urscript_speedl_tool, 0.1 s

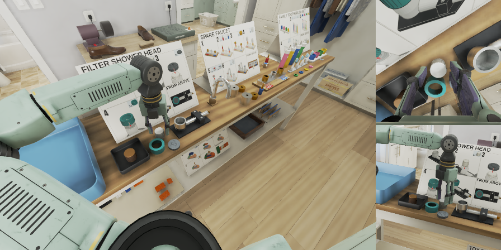R -115 454 404, 0 100 -1, 100 0 9, 52. Camera 1339, 0 73 68, 100 0 0

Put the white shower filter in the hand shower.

speedl(in_tool([0.000, -0.007, -0.004, -0.01, 0.08, 0.00]), a=5)
rq_move(190)
